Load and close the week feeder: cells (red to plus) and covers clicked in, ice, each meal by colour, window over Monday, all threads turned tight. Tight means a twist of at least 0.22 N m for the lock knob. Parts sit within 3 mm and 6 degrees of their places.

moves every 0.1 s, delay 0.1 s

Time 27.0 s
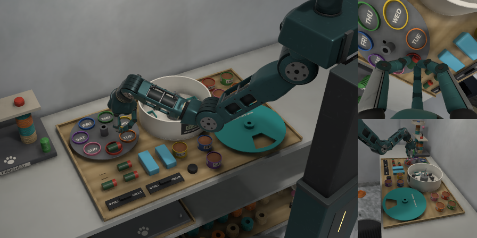C542 R445808575495600499556503418013t500475654i508504652m492504653e520760542

R490510485500499497500
R495506493
R499504498
R500502501
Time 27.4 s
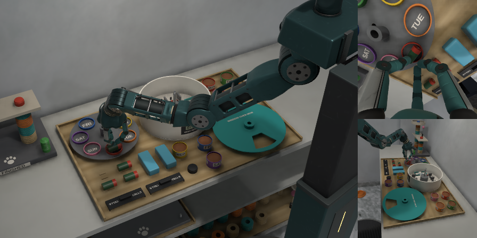C542 R440813567500600500558500419013t500475654i508504652m492504653e514755539

hold
R500501500
hold
hold
hold
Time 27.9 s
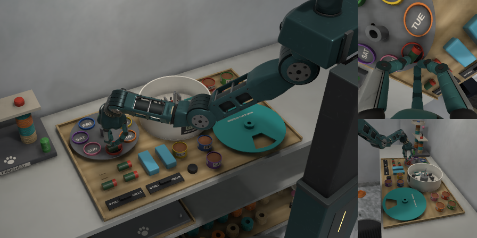C542 R439814567500600500558500419013t500475654i508504652m492504653e514755539

Rt500494499i503502501
Rt500494499
Rt500493499
Rt500491499
Rt500491500
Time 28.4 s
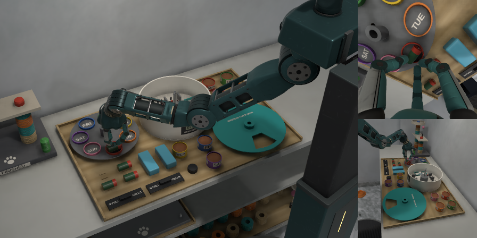C542 R439814567500600500558500419020t500466653i511506653m493504653e514755539

hold
Rt500497500
hold
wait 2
R500507499503499496500
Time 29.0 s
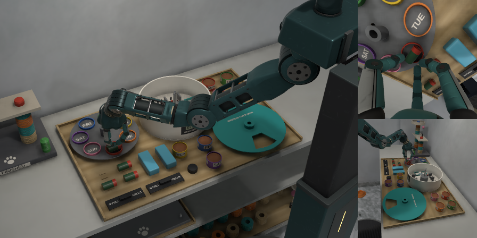C542 R440814567500600500558500419025t500460653i511506653m493504653e514755539

R501515499505497492500
R500517499
R500514499501499498500
R500509500
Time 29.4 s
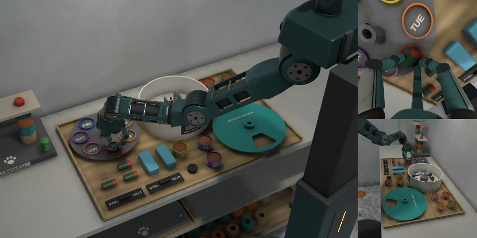C542 R440819567507600504560499420025t500460653i511506653m493504653e510750538

R499505501
hold
hold
Ri500500499
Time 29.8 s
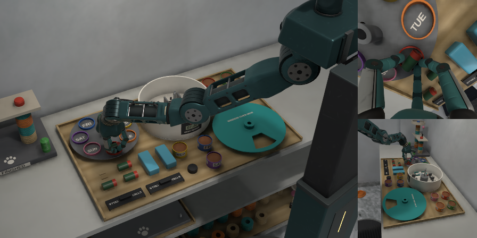C542 R440822567508600505560499420024t500460653i511506653m493504653e509748538

hold
Rt500504500
Rt500508501
Rt500508501i500500501
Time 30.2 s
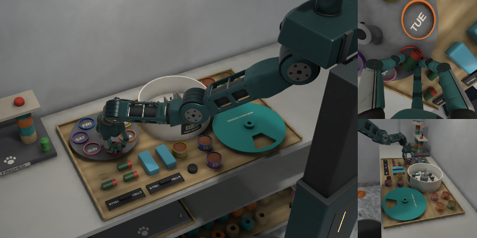C542 R440822567508600505560499420022t500463653i510506652m493504653e509748538

Rt500509500
Rt500510499
Rt500511499
Rt500511499
Rt500510498i499500499
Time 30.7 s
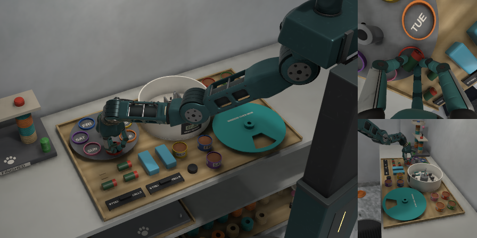C542 R440821567508600505560499420019t500468654i511506653m492504653e509748538

Rm501499499
Ri498499498
hold
hold
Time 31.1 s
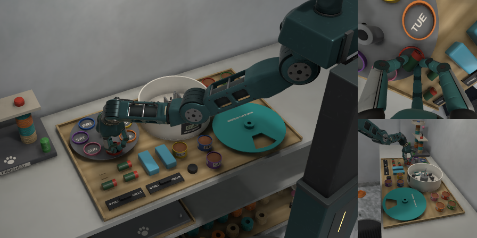C542 R440821567508600505560499420019t500469655i511506652m492504653e509748538

hold
R501493500
R501485501
R504477509
